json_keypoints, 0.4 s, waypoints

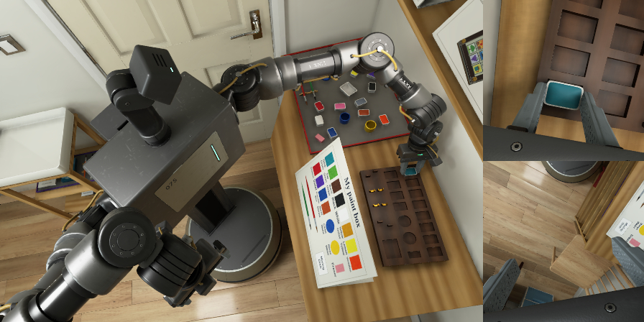R 354 -155 491, 0 0 -100, 0 100 0, 110. L 546 547 42, 21 -21 -96, -69 -72 0, 41. Base. Camera 533 -77 1178, -39 21 -90, 73 67 -16
{"right": {"points": [354.1, -154.9, 610.9, 354.3, -219.6, 490.7, 354.3, -89.6, 491.0]}, "left": {"points": [521.0, 571.8, 156.6, 525.3, 525.0, 42.1, 567.4, 569.1, 41.8]}, "base": [0.0, 0.0, 0.000]}

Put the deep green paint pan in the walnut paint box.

{"right": {"points": [354.6, -154.7, 611.2, 354.7, -219.4, 491.0, 354.7, -89.4, 491.4]}, "left": {"points": [520.7, 571.5, 155.9, 521.9, 521.3, 41.2, 570.3, 573.3, 41.0]}, "base": [0.2, 0.0, 0.000]}
